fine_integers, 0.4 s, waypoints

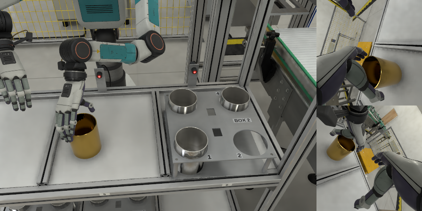R 629 -199 193, 23 -12 -96, 83 54 13, 93, tips 14 -22 116, 22 116 112, 4 117 116, -13 117 112, -28 113 90. L 674 -37 114, 13 28 -95, -85 53 4, 93, tips 15 18 118, 21 -111 114, 4 -113 118, -12 -113 115, -28 -109 93. Camera 1269 150 733, -73 7 -68, 9 100 1
62937,-19947,19339,13868,25195,90,9310,1414,-2190,11565,2171,11561,11194,408,11688,11576,-1294,11714,11179,-2830,11250,9013,67443,-3726,11372,-13870,25169,2678,9310,1529,1809,11787,2091,-11124,11419,388,-11323,11813,-1249,-11341,11463,-2840,-10899,9318

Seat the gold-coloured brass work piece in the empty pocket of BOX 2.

62935,-19950,19343,13868,25195,90,9305,1488,-2214,11541,2168,11557,11197,413,11690,11572,-1293,11716,11176,-2820,11299,9044,67484,-3733,10261,-13859,25165,2670,9310,1528,1309,12087,2087,-10363,11934,389,-10720,12228,-1244,-10622,11878,-2841,-10265,9823
